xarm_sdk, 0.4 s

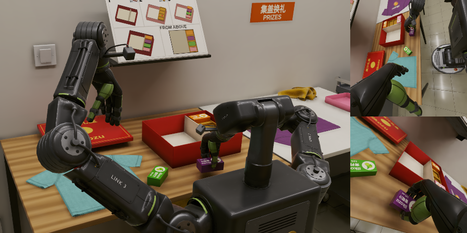R 401 -124 62, 0 -1 -100, 99 -13 0, 43, tips 16 17 124, 21 74 125, 4 74 126, -13 73 121, -27 70 109. L 305 291 325, -24 33 -91, -52 75 41, 96, tips 15 12 123, 21 -106 124, 4 -106 125, -13 -107 122, -28 -104 102. Base. Camera -628 614 731, 80 -46 -37, -48 -87 4
right.set_servo_cartesian([400.7, -124.5, 62.4, 180.0, 0.3, 82.7])
right.set_gripper_position(377)
right.move_thumb(15.5, 16.6, 124.5)
right.move_index(21.2, 74.1, 125.5)
right.move_middle(4.3, 74.1, 125.5)
right.move_ring(-12.7, 73.4, 121.4)
right.move_little(-27.3, 69.9, 109.2)
left.set_servo_cartesian([305.3, 291.1, 324.5, 156.0, -0.4, -145.4])
left.set_gripper_position(850)
left.move_thumb(15.1, 12.0, 123.1)
left.move_index(21.1, -105.7, 124.2)
left.move_middle(4.0, -106.2, 125.3)
left.move_ring(-12.5, -106.9, 121.5)
left.move_little(-28.1, -104.4, 102.2)
base.move(0.0, 0.0, 0.0)

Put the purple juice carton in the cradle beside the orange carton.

right.set_servo_cartesian([428.9, -140.8, 118.3, 178.1, 0.6, 84.3])
right.set_gripper_position(245)
right.move_thumb(14.5, 25.6, 122.5)
right.move_index(21.1, 68.7, 124.7)
right.move_middle(4.4, 71.1, 124.5)
right.move_ring(-12.6, 71.8, 121.0)
right.move_little(-27.2, 69.8, 109.2)
left.set_servo_cartesian([305.1, 291.2, 324.5, 156.0, -0.3, -145.4])
base.move(0.1, -0.1, 0.0)
